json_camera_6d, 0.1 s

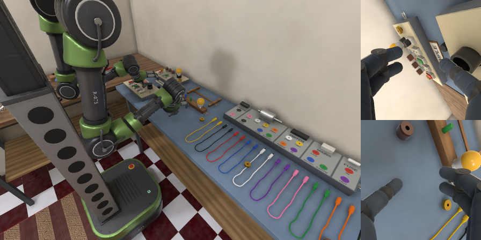R -1 -60 910, 36 11 93, 76 -62 -22, 49, tips 0 -33 146, 12 32 147, -12 32 147. L -176 -261 1088, 60 0 80, -71 47 53, 49, tips 0 34 146, 12 -32 146, -12 -32 146. Base. Camera 1413, 0 -76 -65
{"right": {"position": [-0.001, -0.060, 0.910], "rotation": [-0.551, -0.778, 0.303, 0.755, -0.619, -0.216], "gripper": 0.049, "thumb": [0.000, -0.033, 0.146], "index": [0.012, 0.032, 0.147], "middle": [-0.012, 0.032, 0.147]}, "left": {"position": [-0.176, -0.261, 1.088], "rotation": [0.375, 0.882, -0.287, -0.706, 0.472, 0.528], "gripper": 0.049, "thumb": [0.000, 0.034, 0.146], "index": [0.012, -0.032, 0.146], "middle": [-0.012, -0.032, 0.146]}, "base": [0.000, 0.000, 0.000]}

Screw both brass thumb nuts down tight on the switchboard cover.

{"right": {"position": [0.049, -0.024, 0.869], "rotation": [-0.684, -0.389, 0.617, 0.443, -0.894, -0.072], "gripper": 0.049, "thumb": [0.000, -0.033, 0.146], "index": [0.012, 0.032, 0.147], "middle": [-0.012, 0.033, 0.147]}, "left": {"position": [-0.123, -0.232, 1.058], "rotation": [0.648, 0.577, -0.497, -0.506, 0.814, 0.285], "gripper": 0.049, "thumb": [0.000, 0.034, 0.145], "index": [0.012, -0.032, 0.146], "middle": [-0.012, -0.033, 0.146]}, "base": [0.000, 0.000, 0.000]}
